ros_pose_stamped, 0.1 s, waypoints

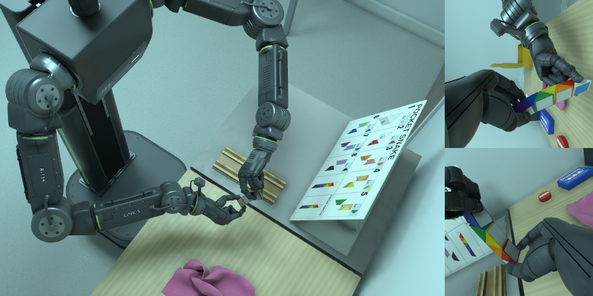R 543 -48 106, 31 87 -39, 88 -42 -22, 10, tips 13 24 104, 13 54 106, 5 38 53, -9 36 47, -18 35 43. L 574 -36 197, 60 -41 -69, 39 90 -19, 11, tips 13 -27 104, 20 -51 105, 5 -51 105, -8 -34 51, -18 -33 46. Base. Camera 700 -488 1292, -22 41 -88, 83 55 5
right_pose: {position: {x: 0.5433, y: -0.0477, z: 0.1062}, orientation: {x: -0.733, y: -0.394, z: -0.413, w: 0.369}}
right_gripper: {position: 0.0098}
right_thumb: {thumb_x: 0.0129, thumb_y: 0.0235, thumb_z: 0.1042}
right_index: {index_x: 0.0125, index_y: 0.0541, index_z: 0.1057}
right_middle: {middle_x: 0.0054, middle_y: 0.0377, middle_z: 0.0526}
right_ring: {ring_x: -0.0087, ring_y: 0.0357, ring_z: 0.0467}
right_little: {little_x: -0.0183, little_y: 0.0352, little_z: 0.0430}
left_pose: {position: {x: 0.5739, y: -0.0358, z: 0.1974}, orientation: {x: 0.150, y: 0.906, z: -0.166, w: 0.360}}
left_gripper: {position: 0.0113}
left_thumb: {thumb_x: 0.0129, thumb_y: -0.0270, thumb_z: 0.1041}
left_index: {index_x: 0.0201, index_y: -0.0509, index_z: 0.1050}
left_middle: {middle_x: 0.0050, middle_y: -0.0509, middle_z: 0.1050}
left_ring: {ring_x: -0.0080, ring_y: -0.0337, ring_z: 0.0508}
left_little: {little_x: -0.0175, little_y: -0.0330, little_z: 0.0459}
base: {forward: 0.0000, left: 0.0000, turn_left: 0.000}

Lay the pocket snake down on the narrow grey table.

right_pose: {position: {x: 0.5432, y: -0.0476, z: 0.1063}, orientation: {x: -0.730, y: -0.397, z: -0.416, w: 0.370}}
right_gripper: {position: 0.0000}
right_thumb: {thumb_x: 0.0138, thumb_y: 0.0374, thumb_z: 0.1002}
right_index: {index_x: 0.0151, index_y: 0.0397, index_z: 0.1009}
right_ring: {ring_x: -0.0081, ring_y: 0.0342, ring_z: 0.0479}
right_little: {little_x: -0.0177, little_y: 0.0343, little_z: 0.0429}
left_pose: {position: {x: 0.5738, y: -0.0358, z: 0.1975}, orientation: {x: 0.148, y: 0.904, z: -0.169, w: 0.363}}
left_gripper: {position: 0.0000}
left_thumb: {thumb_x: 0.0148, thumb_y: -0.0436, thumb_z: 0.0981}
left_index: {index_x: 0.0187, index_y: -0.0426, index_z: 0.1019}
left_middle: {middle_x: 0.0044, middle_y: -0.0431, middle_z: 0.1016}
left_ring: {ring_x: -0.0080, ring_y: -0.0336, ring_z: 0.0488}
left_little: {little_x: -0.0172, little_y: -0.0329, little_z: 0.0450}
base: {forward: 0.0004, left: 0.0006, turn_left: 0.000}
